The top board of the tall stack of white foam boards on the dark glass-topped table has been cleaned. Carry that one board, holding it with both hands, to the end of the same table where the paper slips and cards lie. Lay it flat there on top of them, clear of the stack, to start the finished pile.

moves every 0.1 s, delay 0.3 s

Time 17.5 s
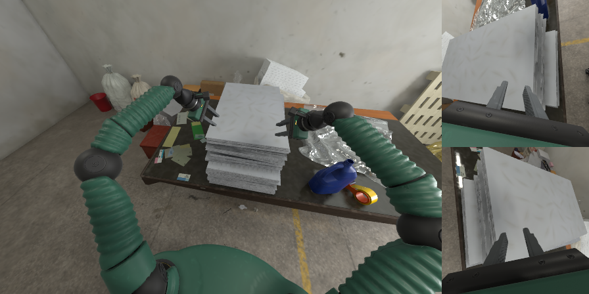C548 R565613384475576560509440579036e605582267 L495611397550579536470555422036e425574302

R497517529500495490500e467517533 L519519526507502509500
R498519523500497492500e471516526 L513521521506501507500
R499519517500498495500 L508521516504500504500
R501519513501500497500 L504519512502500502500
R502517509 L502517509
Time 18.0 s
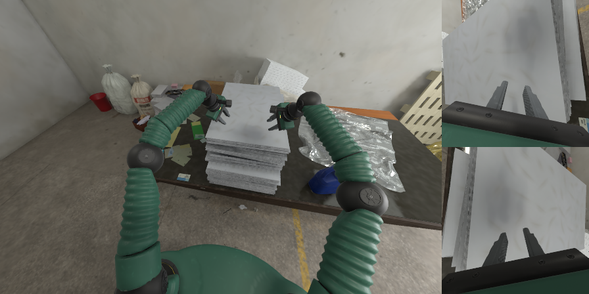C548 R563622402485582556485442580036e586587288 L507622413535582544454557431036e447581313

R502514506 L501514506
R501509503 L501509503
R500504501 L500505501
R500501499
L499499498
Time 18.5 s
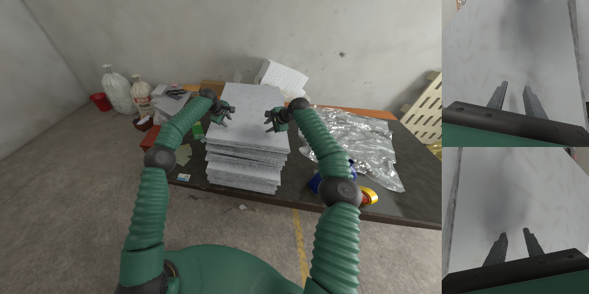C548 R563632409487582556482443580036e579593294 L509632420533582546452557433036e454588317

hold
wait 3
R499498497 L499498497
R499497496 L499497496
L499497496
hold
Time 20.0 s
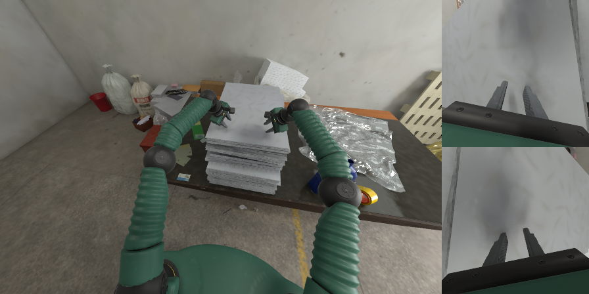C548 R563632409487582556482443580036e580594294 L509632420533582546453557433036e453588317

R499504498 L499504498
R500504498 L499504498
R500498498 L499498498
hold
L500499499
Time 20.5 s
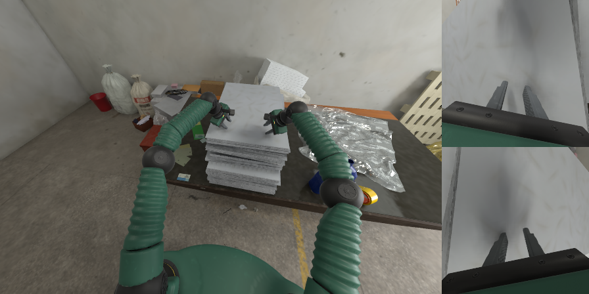C548 R563635409487582556482442580036e581594294 L509635420533582547453557433035e452589318

hold
R499498498
hold
hold
R500499497 L500499497
R499500496 L500500496
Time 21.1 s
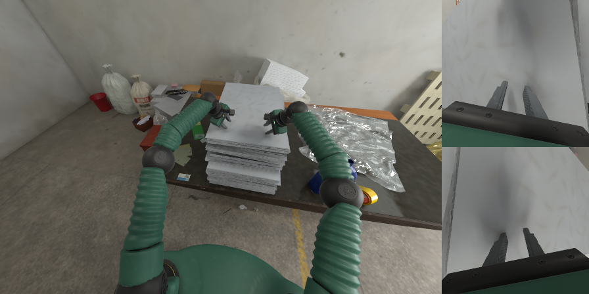C548 R563635409487582556482443580036e581594294 L509635420533582547453557433035e452589318

R499500494 L499500494
R498500491 L498500491
R497500487 L497500487
R497500483 L496500483
R496500480 L496500480
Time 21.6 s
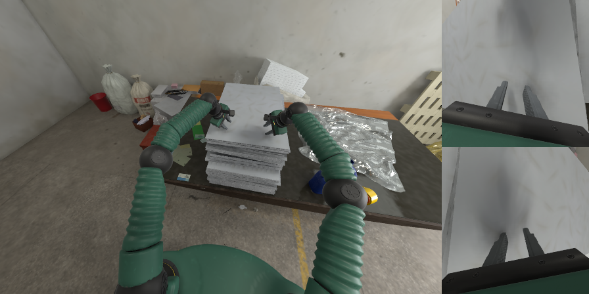C548 R563635408488582556482442580036e582594293 L509635419533582547452557433035e451587317

R496500479 L496500479
R496500479 L496500479500500500500
R496500480e512496489 L496500480
R496500483 L496500483
R497500487 L497500486
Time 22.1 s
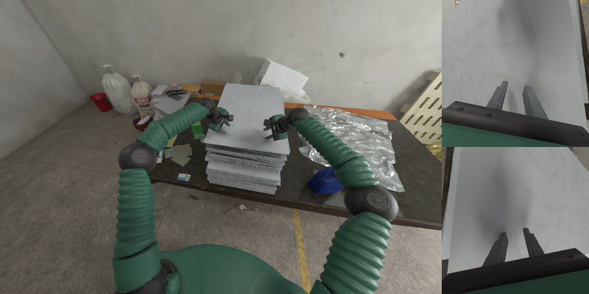C547 R561635399488581557482442579036e591589286 L507635410533582547453558433035e443580313

R498499491 L498499491
R498497494 L498498495
R499494495 L498494495
R499491494 L498491493
R498492494 L499492493
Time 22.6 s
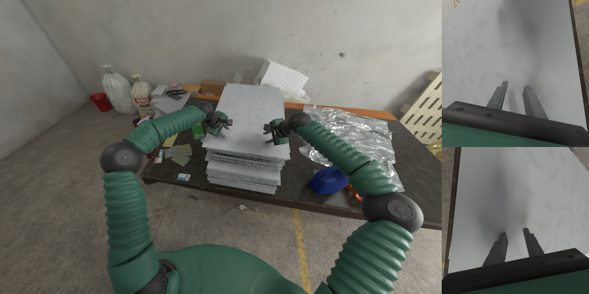C547 R560635392488582556482442580036e596585280 L506635403533582547453558433035e438573307

hold
hold
hold
hold
R500498498
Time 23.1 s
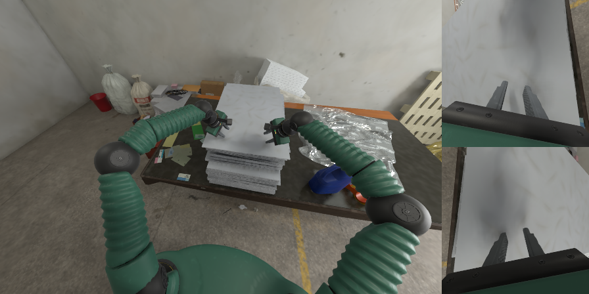C547 R559632390487582556482442580036e596584279 L505632401533582547453557433036e437571305

L500497499
hold
hold
hold
Re498499502
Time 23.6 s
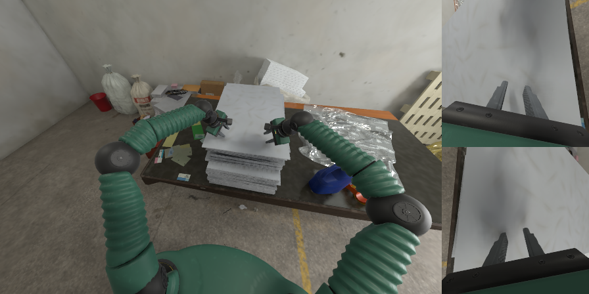C548 R559632390487582556482442580036e596584278 L505632401533582547453557433036e437571305

Re492489499 Le499504504
Re487481497
Re484480497
Re484481498
R500497497501500501500e490485495 L498497497501500499500
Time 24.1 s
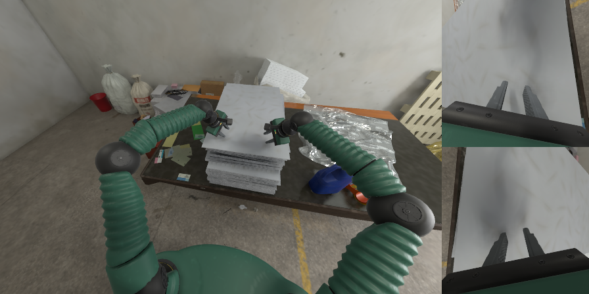C548 R559633390487582556482442580036e595581278 L505633401533582547453557433036e436572305

R500496493503500501500 L497496493503500498500
R500494486508500501500 L495494486507500496500
R499492478512500502500 L493492479510500493500
R497491471515500503500 L491491472513500491500
R495492468517500504500 L491492468514500489500
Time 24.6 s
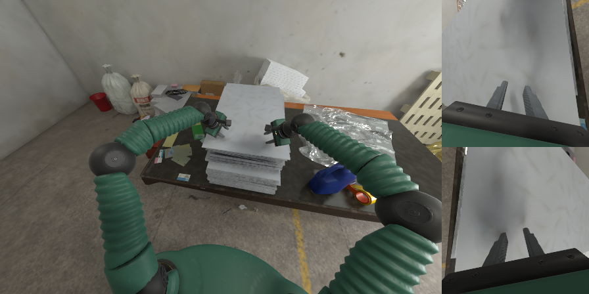C548 R559632388487580559483440578036e590572273 L505632399535580549454560435036e435571303

R493496467518499504500 L492496467515500489500
R492501466517498505500 L494500467514501489500
R492500467517499505500 L495500467514501489500
R494496470519500505500 L494498470515500488500
R498498476519502504500 L494500475516498489500
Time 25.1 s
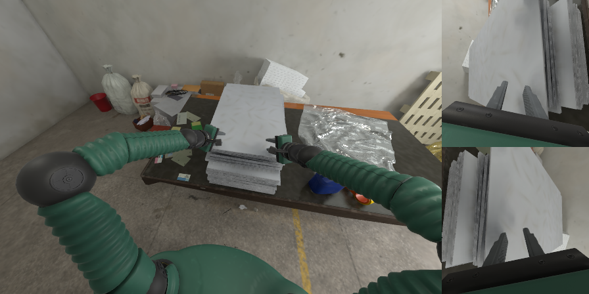C547 R557631372481556581487417554036e577551251 L500630383548555568468583455036e435551278

R499506481518504503500 L495506481515496490500
R499514488518506503500 L497513489515495491500
R501519494517508502500 L498518495515493491500
R502519501515509502500 L499519502514491492500
R502515507514509502500e531542548 L500516507512491493500
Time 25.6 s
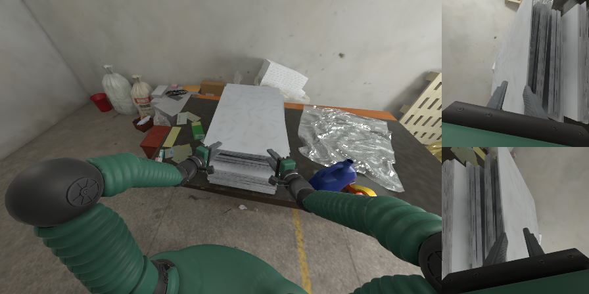C547 R555632360482528594495404527036e567548250 L498632372552528581485596477036e443548275

R503510513512508501500 L502510513510492494500
R504504518508506500500 L504504518507494496500
R504500520505504500500 L505500519504496498500
R502498518 L504498517
R502498514 L503498513
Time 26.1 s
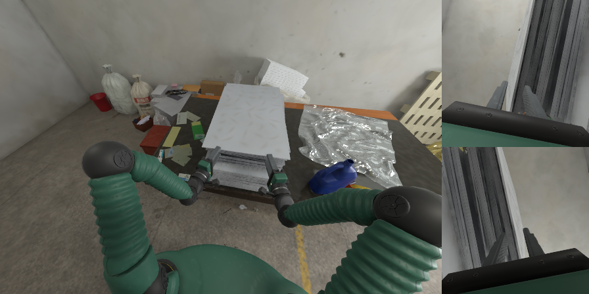C548 R557640363496503600500400503036e582564271 L497640375542503591499600497036e438565299

R501498509 L502498509
R501499504 L501498504
L501498501
hold
hold
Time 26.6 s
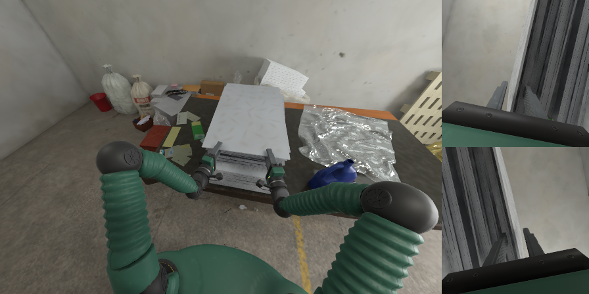C548 R558640371499500600500400500036e583569277 L499640383539500592500600500036e439570305

R499498499500500500464 L499499499501500500464
hold
R500498499
hold
hold
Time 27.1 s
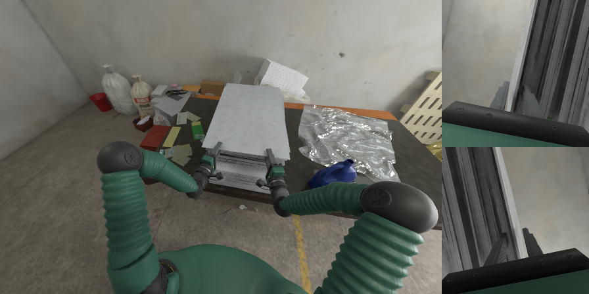C547 R558640371499500600500400500026e583569277 L499640383540500592500600500021e439570305

hold
hold
R500497499 L500497498
R500495499 L500495498
R500491498 L500491498
R499488498501500500500 L500488498
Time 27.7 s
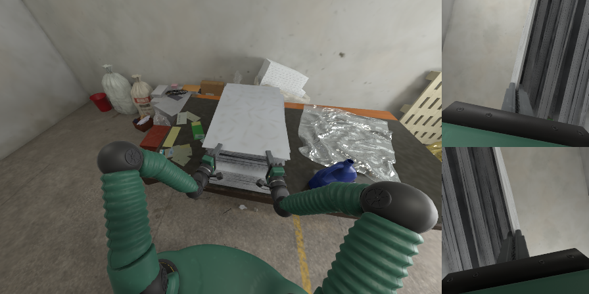C548 R558640371498500600500400500004e583570277 L499640383540500592500600500004e439571305

R499484498 L499484498
R500481499 L500481499
R500481499 L500481499
R500483499503500500500 L500483499503500499500
R500486499 L500486499
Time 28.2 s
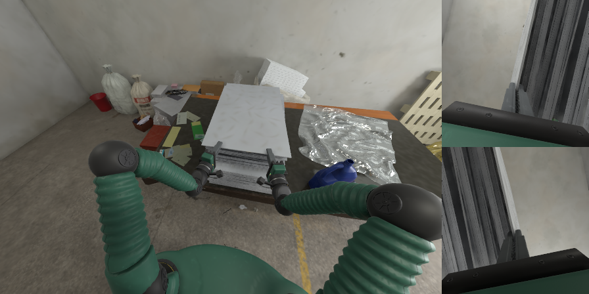C548 R558635371499501600500400501004e581565273 L499635383539501592499600499004e439566301

R500490499 L500490499
R500493499 L500493499
hold
hold
hold
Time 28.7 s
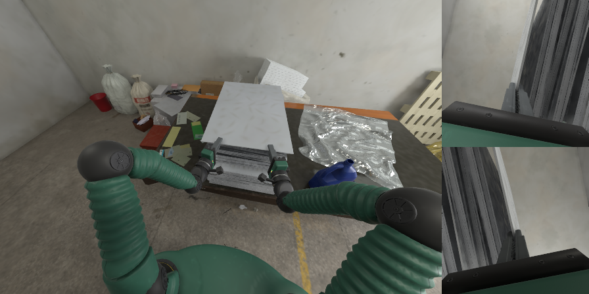C548 R558629371499500600500400500004e579561269 L499629383539500592500600500004e440562296

hold
L499498498 B499505500
B499512500
B498520500
B497528500
B496536500
